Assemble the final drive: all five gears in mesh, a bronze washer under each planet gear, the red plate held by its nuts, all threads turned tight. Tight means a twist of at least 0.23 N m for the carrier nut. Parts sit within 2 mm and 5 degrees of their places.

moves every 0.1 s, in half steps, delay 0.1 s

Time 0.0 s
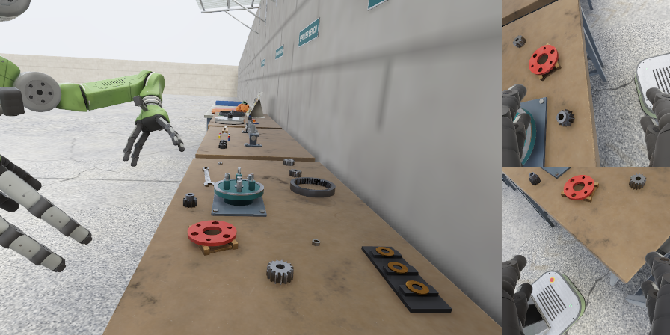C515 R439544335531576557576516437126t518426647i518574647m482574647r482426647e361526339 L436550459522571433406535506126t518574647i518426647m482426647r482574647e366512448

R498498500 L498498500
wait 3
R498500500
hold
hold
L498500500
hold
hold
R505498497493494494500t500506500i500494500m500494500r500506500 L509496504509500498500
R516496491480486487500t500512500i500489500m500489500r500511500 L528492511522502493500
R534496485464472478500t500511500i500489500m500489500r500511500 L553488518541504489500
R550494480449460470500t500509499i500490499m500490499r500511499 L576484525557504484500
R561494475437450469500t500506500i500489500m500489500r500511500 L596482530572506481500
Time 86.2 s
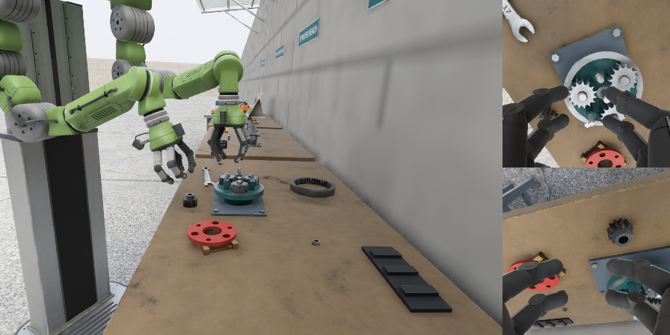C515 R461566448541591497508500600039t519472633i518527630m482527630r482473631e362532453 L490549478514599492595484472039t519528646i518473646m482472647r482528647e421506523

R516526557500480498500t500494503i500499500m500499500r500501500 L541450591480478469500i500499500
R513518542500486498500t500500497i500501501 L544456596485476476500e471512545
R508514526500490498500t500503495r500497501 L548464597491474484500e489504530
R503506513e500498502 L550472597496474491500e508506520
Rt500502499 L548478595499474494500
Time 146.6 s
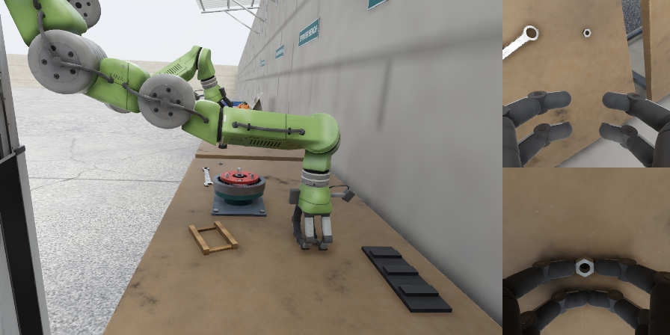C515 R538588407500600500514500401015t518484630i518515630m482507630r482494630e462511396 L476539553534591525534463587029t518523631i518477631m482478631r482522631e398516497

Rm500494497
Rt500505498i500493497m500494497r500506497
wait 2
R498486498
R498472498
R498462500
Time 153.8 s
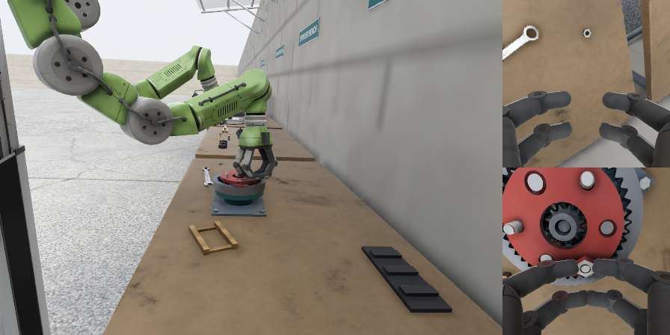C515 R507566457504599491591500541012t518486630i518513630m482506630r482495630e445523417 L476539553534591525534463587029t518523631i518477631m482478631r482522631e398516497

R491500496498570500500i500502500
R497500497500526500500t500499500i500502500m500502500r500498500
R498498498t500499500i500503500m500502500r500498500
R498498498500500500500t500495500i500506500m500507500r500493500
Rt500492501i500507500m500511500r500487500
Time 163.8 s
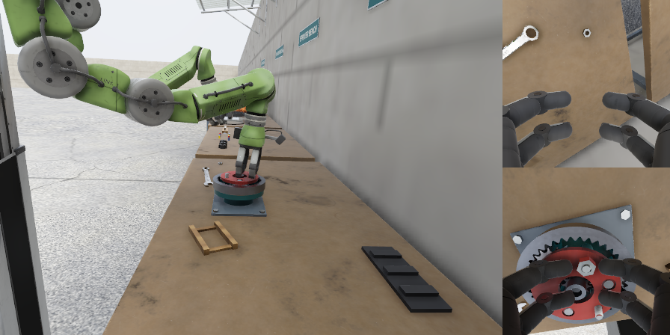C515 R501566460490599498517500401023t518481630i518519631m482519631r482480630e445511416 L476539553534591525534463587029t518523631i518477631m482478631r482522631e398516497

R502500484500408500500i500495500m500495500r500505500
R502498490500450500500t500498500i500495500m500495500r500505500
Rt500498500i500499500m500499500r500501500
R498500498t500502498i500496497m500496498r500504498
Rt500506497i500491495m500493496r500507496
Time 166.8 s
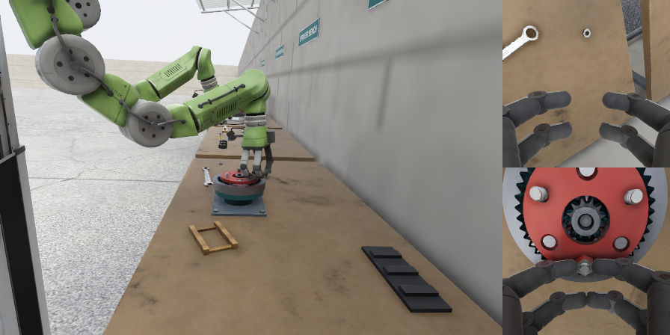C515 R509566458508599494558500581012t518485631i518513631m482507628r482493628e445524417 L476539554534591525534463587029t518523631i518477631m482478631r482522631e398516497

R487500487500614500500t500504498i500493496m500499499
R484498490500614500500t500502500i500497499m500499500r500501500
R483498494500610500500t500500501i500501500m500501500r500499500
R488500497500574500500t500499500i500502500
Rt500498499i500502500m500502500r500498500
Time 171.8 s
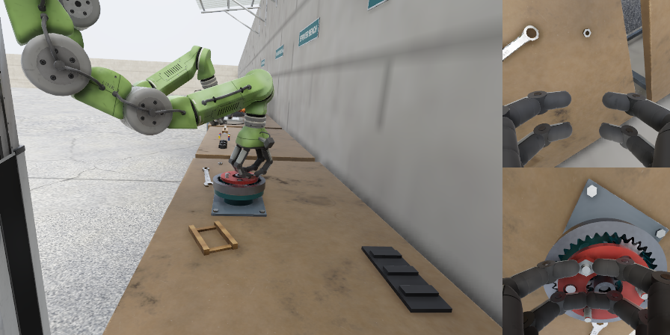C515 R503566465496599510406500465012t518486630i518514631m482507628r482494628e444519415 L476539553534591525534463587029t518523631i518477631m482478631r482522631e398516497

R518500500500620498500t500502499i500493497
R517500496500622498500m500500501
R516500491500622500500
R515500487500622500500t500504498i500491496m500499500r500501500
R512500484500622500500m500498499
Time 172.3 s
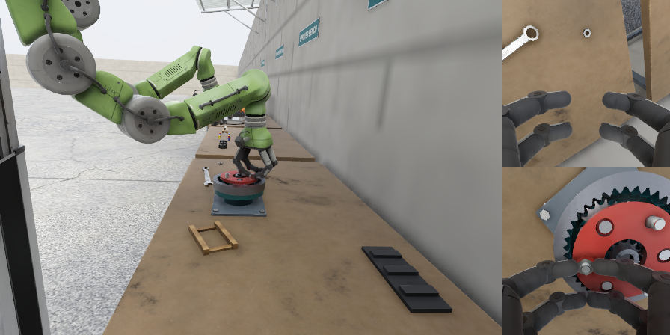C515 R508566464507599508427500569012t518486630i518514631m482508629r482492628e444523415 L476539553534591525534463587029t518523631i518477631m482478631r482522631e399516497

R510498482500622498500
R504498480498622500500
R501500480498622500500
R496500481500622500500
R492500480500622498500
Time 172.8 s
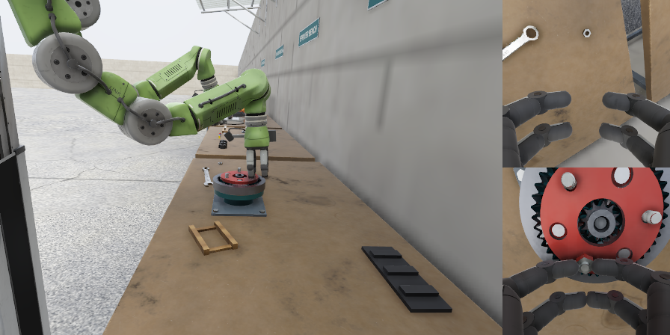C515 R510566460510599497530500596012t518485631i518513631m482507628r482493628e444523416 L476539554534591525534463587029t518523631i518477631m482478631r482522631e398516497

R487500483500622500500i500494497m500500499
R485500486500622500500t500504498
R484500490500622500500t500502499i500498499m500499500
R483500494500618500500t500499500i500501500m500500501r500499500
R486500497500580500500t500499500m500501500
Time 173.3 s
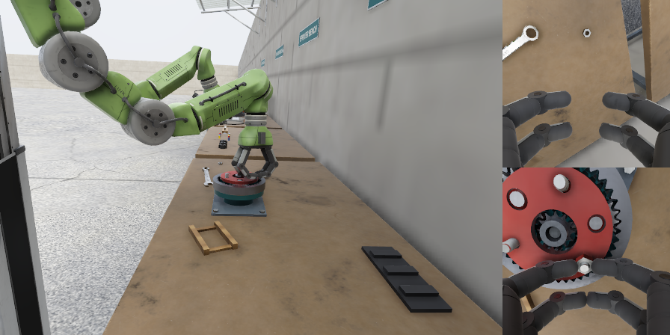C515 R506566456502599490599500516012t518485631i518513631m482507628r482493628e446523417 L476539553534591525534463587029t518523631i518477631m482478631r482522631e398516497

R492500498500534500500t500498500i500502500m500502500r500498500
R498500498t500498500i500503500m500503500r500497500
Rt500496500i500505500m500506501r500494501
R498498498500500500500t500494500i500506499m500510501r500490501
Rt500496500i500504500m500509502r500491502
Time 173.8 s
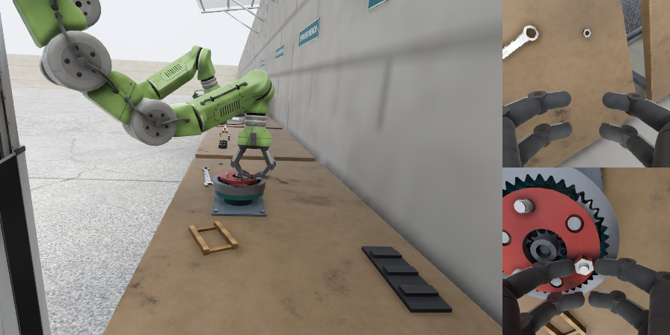C515 R505566456499599490600500490021t518480631i518517631m482512629r482488629e446523417 L476539554534591525534463587029t518523631i518477631m482478631r482522631e398516497

Rt500500499i500502500
R498498498500496500500t500502500m500504501r500497501
R504498499500462500500
R510496500500418500500r500499500
R514496501500392500500
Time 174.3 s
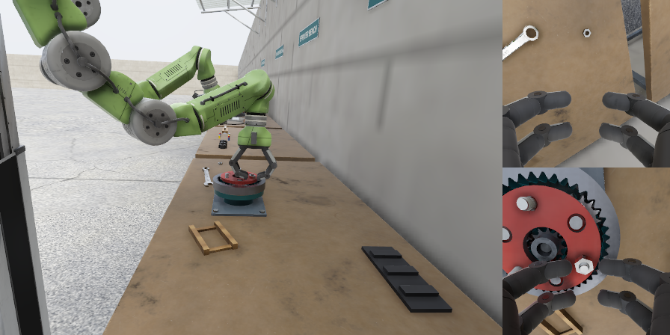C515 R506566456501599489600500509025t518479631i518520631m482520631r482480630e446523417 L476539554534591525534463587029t518523631i518477631m482478631r482522631e398516497

R513498505500388500500
R510498509500386500500
R510498510500386500500
R508498512500386500500
R503500513500386500500
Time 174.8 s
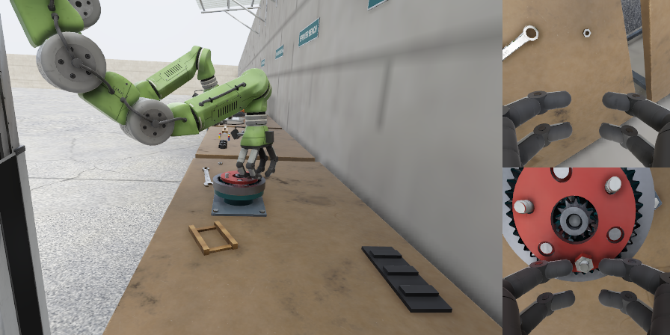C515 R510566459510599496533501594025t518480631i518520631m482520631r482480630e444523416 L476539553534591525534463587029t518523631i518477631m482478631r482522631e398516497

R499498514500386500500
R495498513500386500500
R493498515500386500500
R491500512500386500500
R488500509500386500500
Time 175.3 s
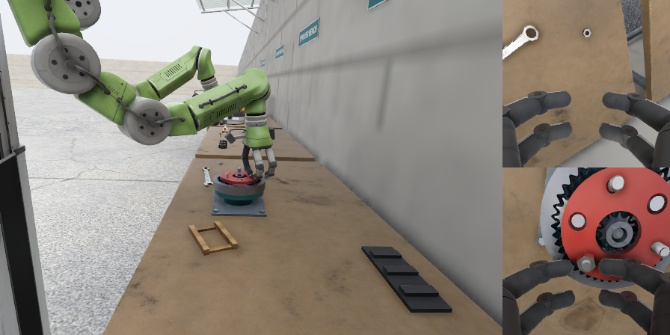C515 R509566464509599505444501583025t518480631i518520631m482521631r482480630e444523415 L476539553534591525534463587029t518523631i518477631m482478631r482522631e398516497

R486498507500384500500
R483498504500386500500
R481498502500386502500
R482498498500386502500
R483498494500384500500
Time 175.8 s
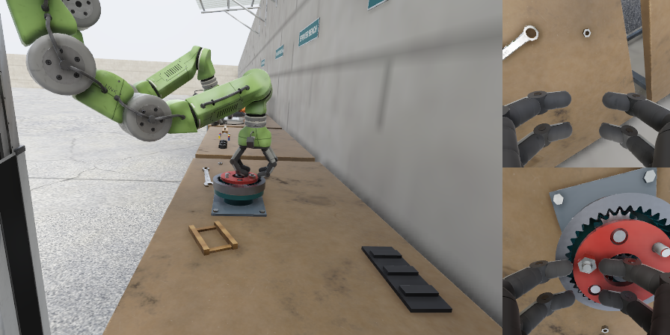C515 R505566466499600510400500492025t518480631i518520631m482521631r482480630e445519415 L476539553534591525534463587029t518523631i518477631m482478631r482522631e398516497

R484498490502386500500
R484498488500386500500
R487498485500386500500
R489498483500384500500
R494500482500386500500
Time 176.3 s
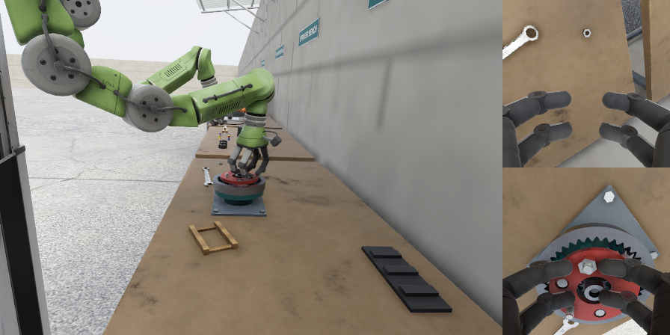C515 R501566462490599503466500406025t518480631i518520631m482521631r482480630e445514415 L476539553534591525534463587029t518523631i518477631m482478631r482522631e398516497

R496500481500386500500t500502500i500498500m500498500r500501500
R500500482500386500500t500506500i500495500m500495500r500505500
R504500482500388500500i500495500
R503500488500422500500i500495500m500495500r500505500
R500500492500466500500t500498500i500495500m500495500r500505500
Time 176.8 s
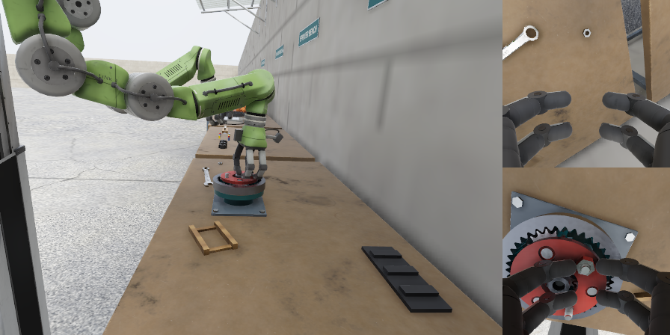C515 R501566459492599494553500415015t518484631i518516631m482516631r482484630e445509416 L476539554534591525534463587029t518523631i518477631m482478631r482522631e398516497

R499500496t500499499i500498499m500499499r500501499
Rt500503497i500494496m500495497r500505497
R498498500500504500500t500507496i500490494m500492495r500508495
R495498505500540500500i500489494m500490495r500509495e504496501 Le502502500
R493498511500586500500t500508497i500488494m500492496r500508496
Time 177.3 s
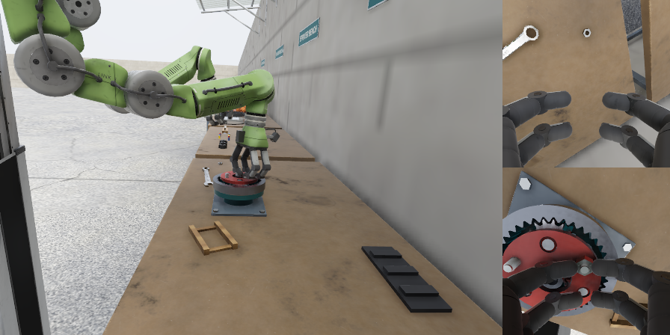C515 R501566458492599494556500417012t518485629i518513629m482509627r482492627e445509416 L476539553534591525534463587029t518523631i518477631m482478631r482522631e398516497

R495500515500614500500i500487494m500494498r500505498
R498500516500620500500t500508497r500505499
R502500517500620500500
R505500515500620500500
R509500514500620500500t501506497i500488494m500497498r500503499
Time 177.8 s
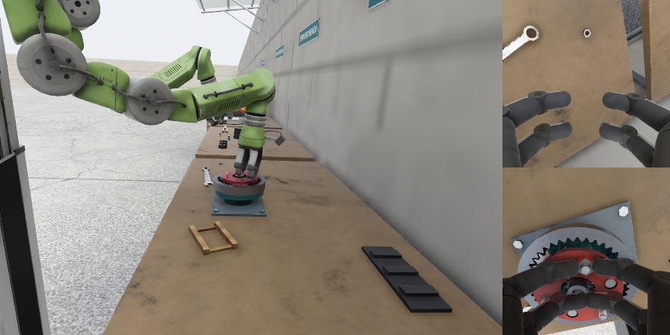C515 R501566463491599504458499409011t518486630i518514631m482506627r482494627e445514415 L476539553534591525534463587029t518523631i518477631m482478631r482522631e399516498

R511500513500620498500t501505497i500489495m500498499r500502499
R514500509500620498500t500504498i500491496m500499500r500501500
R517502506500620498500t500503498m500501500r500499500
R518502502502620500500t500502499i500492497r500499501
R519500498502620500500i500493497m500501500r500499501
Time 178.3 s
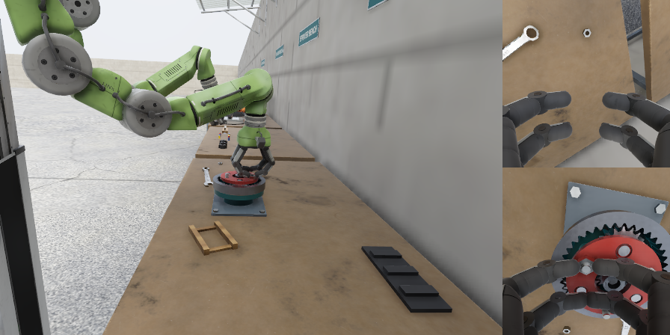C515 R505566465500600510400500496011t519487630i518514631m482507628r482493628e444520415 L476539553534591525534463587029t518523631i518477631m482478631r482522631e399516498

R518500494500620498500i500492496
R516500491498620498500t500503499i500491496m500499500r500501500
R515500487500620498500r500502499
R512502484500620500500t500504498i500490495m500498499
R508502481500620500500i500491496
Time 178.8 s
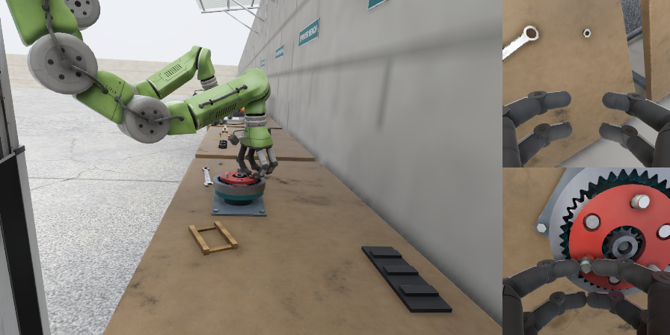C515 R509566463509599505451500587011t519486630i518514631m482507628r482493628e444523415 L476539554534591525534463587029t518523631i518477631m482478631r482522631e399516498

R504500480500620498500r500501499
R501500480500620498500
R496500481500620500500
R490502481500620500500
R487502485498618500500
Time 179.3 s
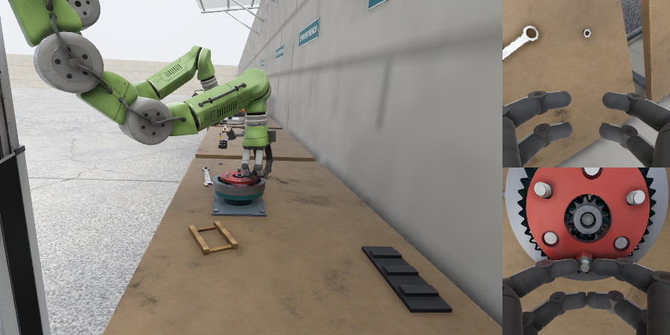C515 R509566458508599494555500583013t519484631i518513631m482507627r482493628e445523416 L476539553534591525534463587029t518523631i518477631m482478631r482522631e399516498

R488502489498582500500
R493502494500536500500t500508496i501490495m500498499r500502499
Ri501490494r500503498
Rm500497499
R498498498500500500500i501490495
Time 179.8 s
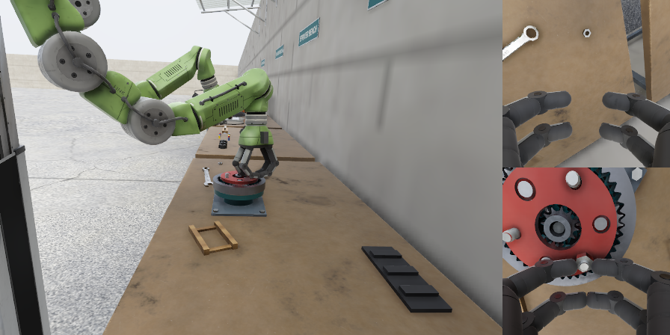C515 R508566457505599491588500548013t519484631i518513631m482507627r482494627e445523417 L476539553534591525534463587029t518523631i518477631m482478631r482522631e399516498

Ri501490495r500502499
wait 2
Ri501490495m500498499
Rt500503498i500495497m500499499r500501499
Rt500499500i500499500m500501500r500499500
Ri500501500
Rt500498500i500502500m500502500r500498500
R498500498t500497500i500503500m500502500r500498500
Rt500496500i500504500m500504500r500496500
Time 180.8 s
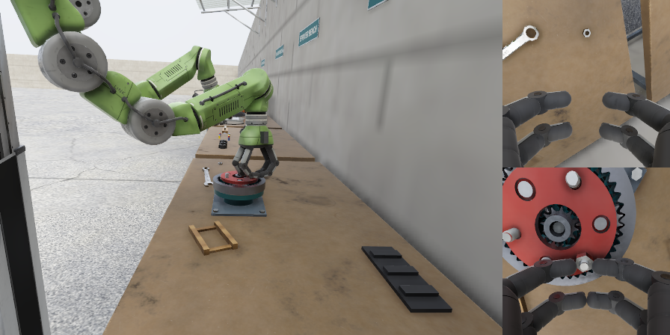C515 R508566457505599491588500548016t519483631i518515631m482508627r482491628e445523417 L476539554534591525534463587029t518523631i518477631m482478631r482522631e399516497

Rt500495500i500506500m500510502r500490502
Rt500498500m500510503r500490503
Rm500508502r500492502
hold
Rm500502501
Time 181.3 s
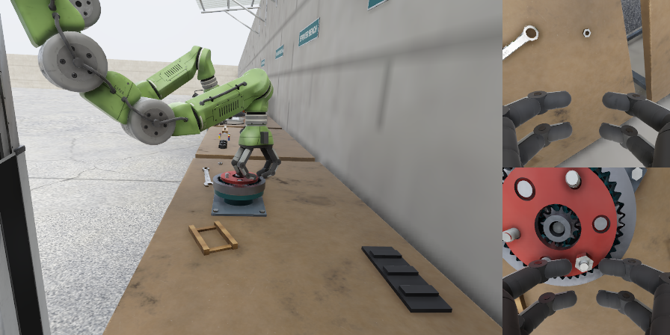C515 R508566457505599491588500548025t519479631i518520631m482519630r482480630e445523417 L476539553534591525534463587029t518523631i518477631m482478631r482522631e399516497

hold
R502498500500470500500
R507500506498428500500t500502500i500499500
R508502510498398500500t500506500i500494500m500495500r500504501
R506502512500390500500
R504500509502418500500i500494500m500495500r500505501
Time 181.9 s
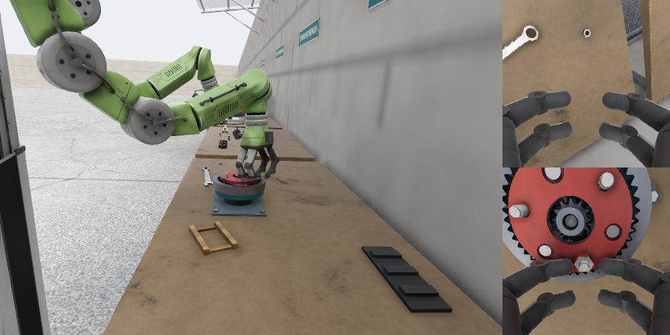C515 R509566459509599494550501587019t519483631i518518631m482518631r482482631e444523416 L476539554534591525534463587029t518523631i518477631m482478631r482522631e399516497

R502498502502462500500t500498500i500495500m500495500r500505500
R500498500500490500500t500499499i500498499m500498499r500502499
Rt500502498i500494496m500495497r500505496
R498500498t500507496i500490493m500491494r500509494
R495500493500530498500t500506497i500491495m500493496
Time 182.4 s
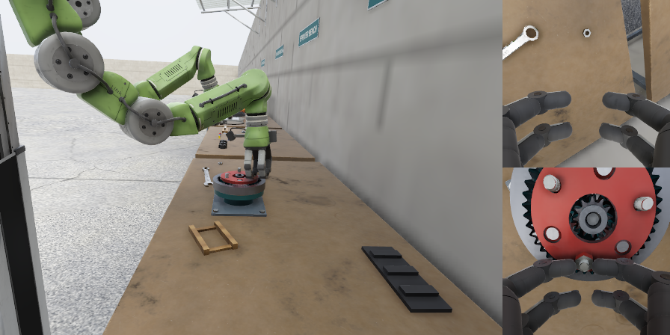C515 R510566460510599497525501597012t519484630i518512630m482511629r482488629e444523416 L476539554534591525534463587029t518523631i518477631m482478631r482522631e399516497

R493500486500572498500t500505498i500492497m500496499r500504499
R489500483500602500500t499506498m500498500r500502500
R487500485500610500500i500490496r500502500
R488500489500584500500t500507497i500489495m500497499r500503499
R493502494500540500500t500509496i500486493m500494498r500506498
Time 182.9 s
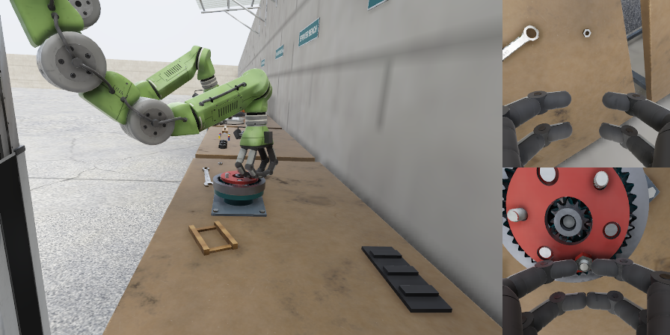C515 R508566457506599491582500557012t518484630i518513631m482507627r482493627e445523417 L476539553534591525534463587029t518523631i518477631m482478631r482522631e399516497

hold
R498502500500502500500
Ri500487494m500495498r500505498
R498498498t501508497i500489495m500497499r500503499
hold
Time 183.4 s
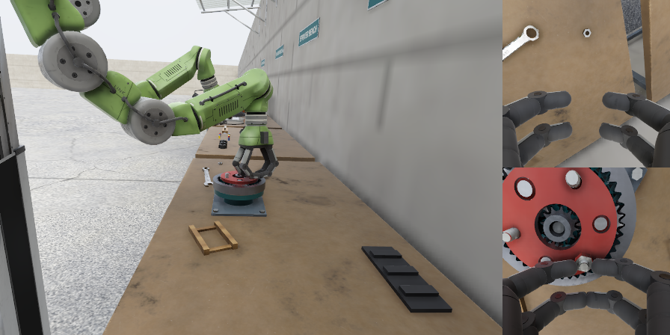C515 R508566457505599491588500548012t518485631i518513631m482506628r482494628e445523417 L476539553534591525534463587029t518523631i518477631m482478631r482522631e399516497

Rm500497498
R498500500
hold
R498498498
hold
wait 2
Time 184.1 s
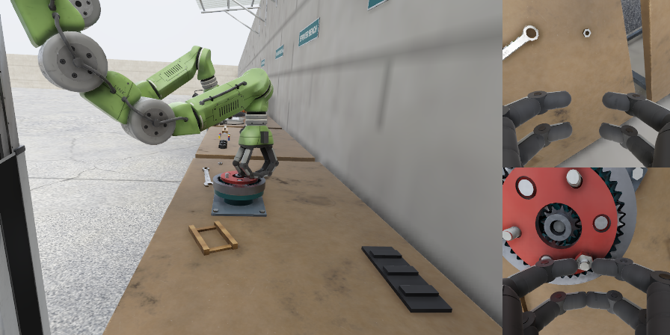C515 R508565457505599491587500549012t519485632i518513631m482506628r482494628e445523417 L476539554534591525534463587029t518523631i518477631m482478631r482522631e399516497

Rt500505497i500493496m500498499r500502499 L506506491494488499500
Rt500501499i500498499m500500499r500500499 L514516483484472498500
Rt500499500i500501500m500501500r500499500 L524530475476456497500
Rt500498500i500502500m500502500r500498500 L534538469470442495500
Rt500497500i500503500m500502500r500498500 L541548464466430494500
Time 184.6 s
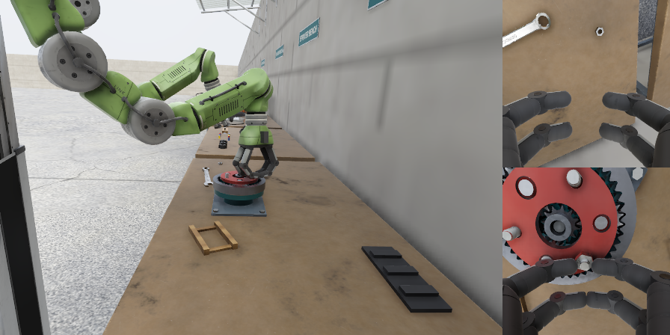C515 R508565457505599491587500549013t519484631i518513631m482507628r482493628e445523417 L480544550530593521511475596029t518523631i518477631m482478631r482522631e403517499

Rt500497500i500503500m500503500r500497500 L544552459467422492500
Rt500494499i500507499m500511501r500490501 L545558457467418491500
Rt500497499i500505499m500511502r500489502 L543560456470416489500
L542562458473416494500
R498496498 L542562458473418502500
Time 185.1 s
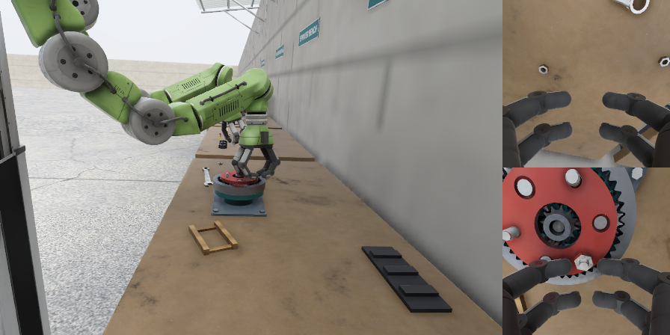C515 R508565457505599491587500548026t519478631i518520631m482517629r482483629e445523417 L492560539525596513442504582029t518523631i518477631m482478631r482522631e411521498

R498484498t499501500m500502501r500498501 L541558462475424511500
R499470494502498498500 L538554468478430517500
R505456477507490489500 L531546472481440518500
R511450451513482480500 L524536477486452515500
R518450422519472471500 L515524481491466512500
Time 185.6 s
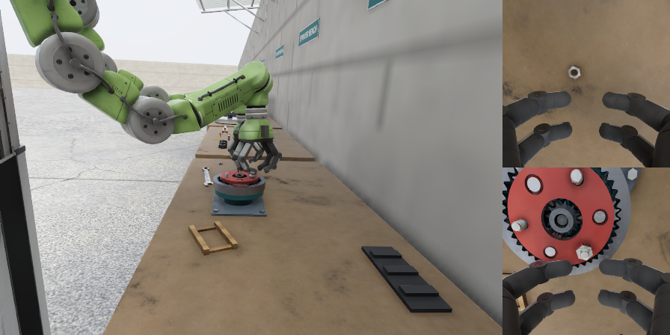C515 R509559454511599494585494553025t518479631i518521630m482520631r482480631e442524413 L502575531506600503405505530029t518523631i518477631m482478631r482522631e427516501

R524454403521466464500 L509514486494476509500
R528456394513464462500 L504506491
R531460392503464468500 L501500496500496500500
R534464395491466477500
R536468397481468485500 L498500502
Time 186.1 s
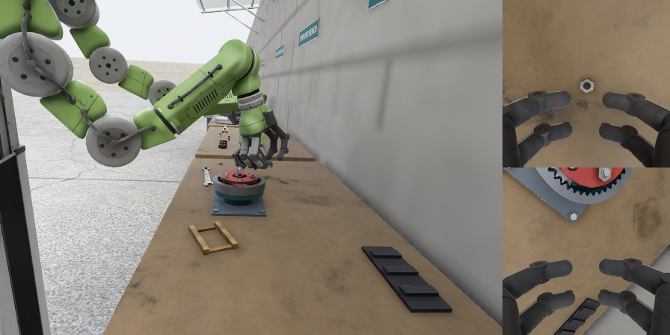C515 R517547428538592513559465573025t518479631i518521630m482520631r482480631e433531397 L504578528500600500401500515029t518523631i518477631m482478631r482522631e431513502

R536472397474468490500
R534476397473468494500
R531480400474470496500
R529482410476474497500
R524486423478478497500
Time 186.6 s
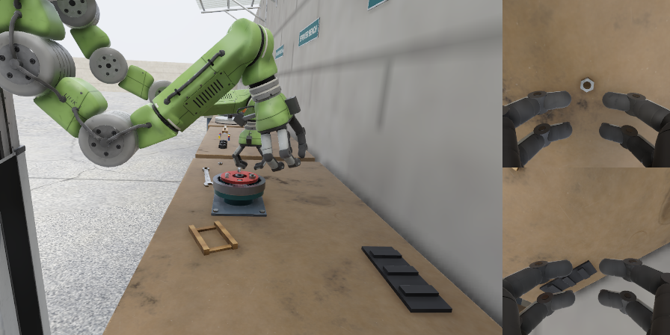C515 R526540402541591505532480593025t518479631i518521630m482520631r482480631e438528391 L504578528500600500401500515029t518523631i518477631m482478631r482522631e431514502

R518490438482482498500
R514492456488486497500
R509494471492490498500
R504496484
hold
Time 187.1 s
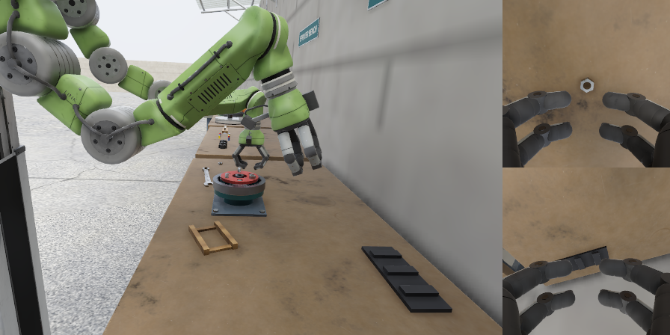C515 R531538388542591501519491598025t518479631i518521630m482520631r482480631e441526388 L504578528500600500401500515029t518523631i518477631m482478631r482522631e431514502

hold
R496498501498500500500
hold
hold
R498500500
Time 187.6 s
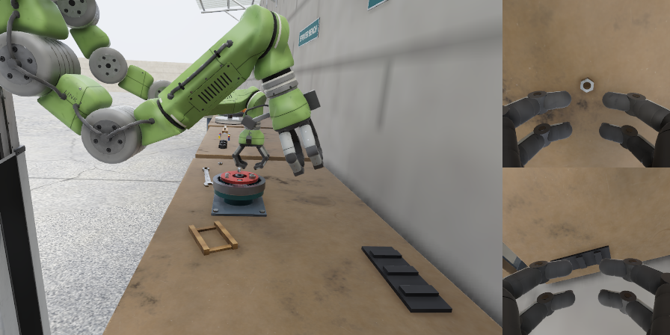C515 R531538388542591500518492598025t518479631i518521630m482520631r482480631e441526388 L504578528500600500401500515029t518523631i518477631m482478631r482522631e431514502

hold
Re510508500 L498508500500502500500e505512503
L498524500500506500500
L498534500500508500500
L500534500500508500500
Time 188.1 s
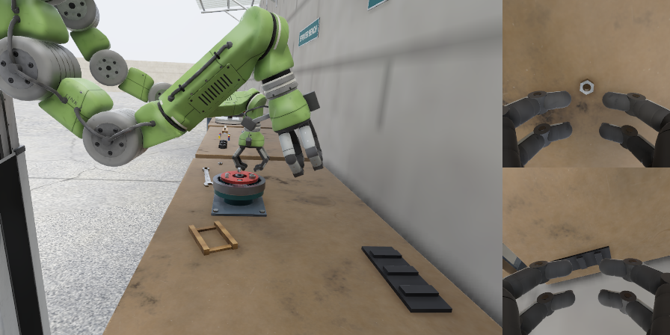C515 R531539388542591500518492598025t518479631i518521630m482520631r482480631e442527388 L504581528500600500402500518029t518523631i518477631m482478631r482522631e431516502

L498534502500506500500
L498526500
L498516500
L498508500
hold
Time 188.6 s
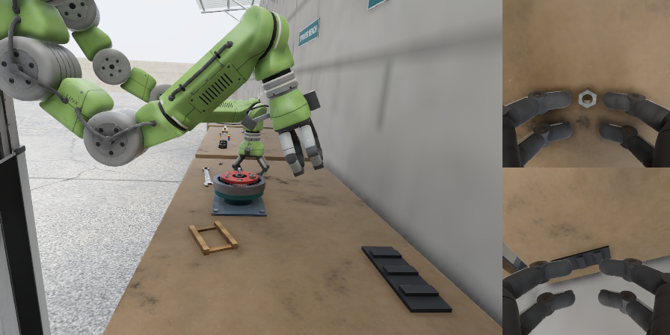C515 R531538388542591500518492598025t518479631i518521630m482520631r482480631e442527388 L504588528500600500402500521029t518523631i518477630m482478630r482522631e432516502

hold
Lt500493500i500505500m500505500r500495500
hold
Li500505500m500505500r500495500
L496500499i500505500m500505500r500495500
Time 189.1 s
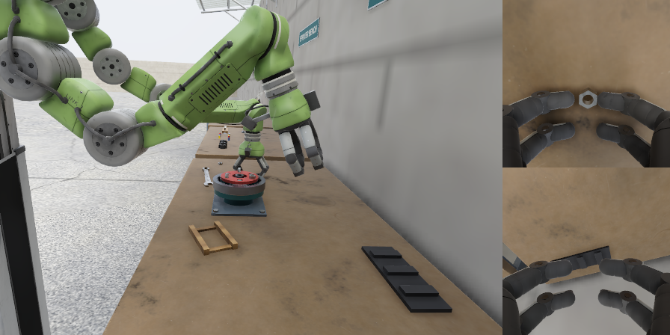C515 R531539388542591500518492598025t518479631i518521630m482520631r482480631e442527388 L504588528500600500402500521019t518516630i518482630m482482630r482518630e432516502

Lt500498500i500505500m500505500r500495500
Li500505500m500505500r500495500
Lt500502500i500500501m500505500r500495500
Li500499500m500505500r500495500
Lm500505500r500495500
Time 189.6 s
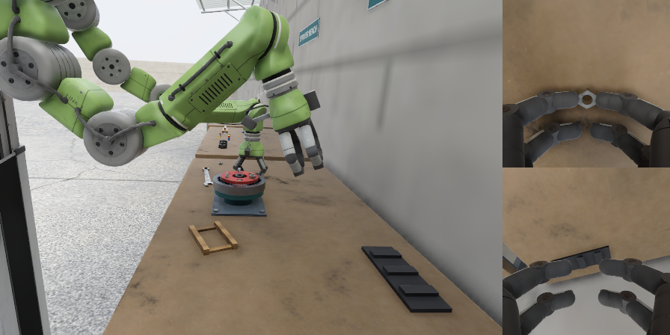C515 R531538388542591500518492598025t518479631i518521630m482520631r482480631e442527388 L504588528500600500402500521016t518517630i518485631m482489630r482511630e432516502

Lm500505500r500495500
Lm500505500r500495500
Lt500497500i500502500m500501500r500499500
Lt500495499i500505498m500503498r500496498
Lt500494498i500508497m500506496r500494496
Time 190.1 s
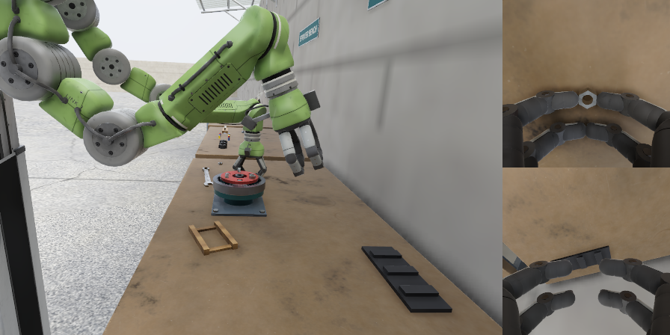C515 R531538388542591500518492598025t518479631i518521630m482520631r482480631e442527388 L504588528500600500402500521014t518516630i518485630m482493630r482507630e432516502

Lt500495498
Lt500495498
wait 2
L498484500
L498470500
L498462498500500498500
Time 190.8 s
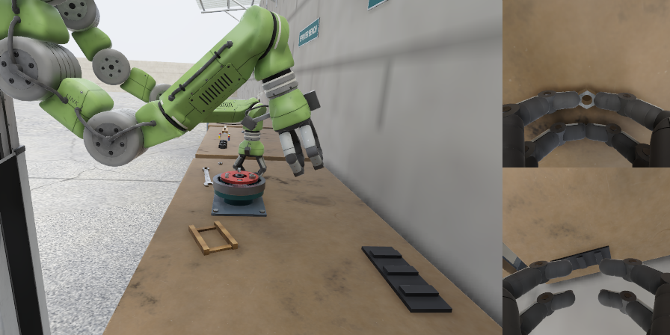C515 R531539388542591500518492598025t518479631i518521630m482520631r482480631e442527388 L504586528500600500402500521012t518514630i518486630m482494630r482506630e431516502

L495462495501500496500
L493462486502498490500
L491460475504496484500
L484454451507492471500
L479446428508490457500
